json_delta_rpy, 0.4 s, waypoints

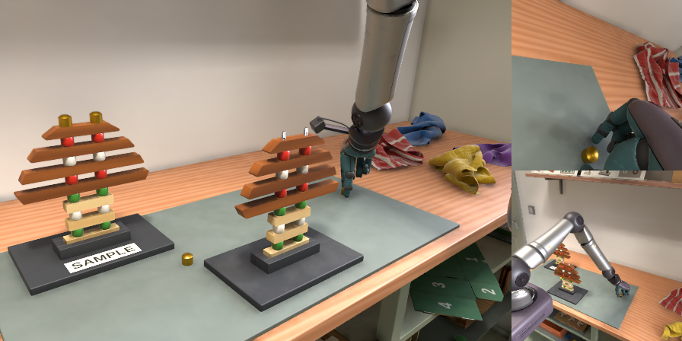R 607 -247 24, 0 0 -100, 70 -71 1, 16, tips 15 25 124, 16 69 126, 6 43 74, -10 40 66, -22 39 60. Base. Camera 29 537 394, 71 -62 -33, -64 -77 4

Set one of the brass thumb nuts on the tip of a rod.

{"arm": {"grip": 0.05, "thumb": {"thumb_x": 0.1, "thumb_y": 6.6, "thumb_z": 0.0}, "index": {"index_x": 0.1, "index_y": -10.2, "index_z": -0.5}, "middle": {"middle_x": -0.1, "middle_y": 0.2, "middle_z": -0.6}, "ring": {"ring_x": 0.0, "ring_y": -0.1, "ring_z": 0.0}, "little": {"little_x": 0.4, "little_y": 0.1, "little_z": -0.3}}, "base": {"forward": 0.0, "left": 0.1, "turn_left": 0.0}}
